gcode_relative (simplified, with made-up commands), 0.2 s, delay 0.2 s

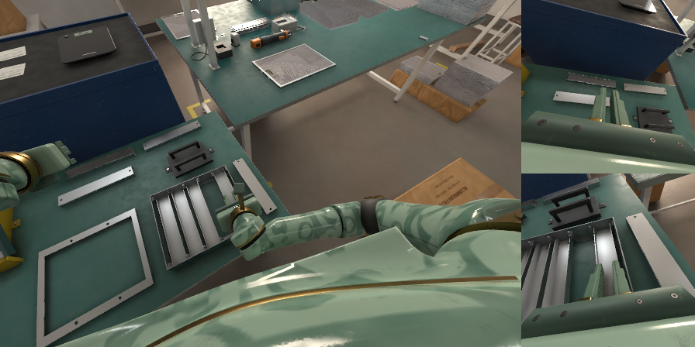R 403 -2 24, 79 14 -60, 17 -99 0, 17. L 525 335 230, 81 13 -58, 16 -99 0, 9. Base. Head -17 59. Camera 148 -20 565, 49 -15 -86, -30 -95 0

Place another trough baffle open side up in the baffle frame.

T1 G91 G1 X0.0 Y0.0 Z0.0 A0.0 B0.0 C0.0 S19.9
T2 G91 G1 X0.0 Y0.0 Z0.0 A0.0 B0.0 C0.0 S9.5
M100 (head) 0.4 0.0
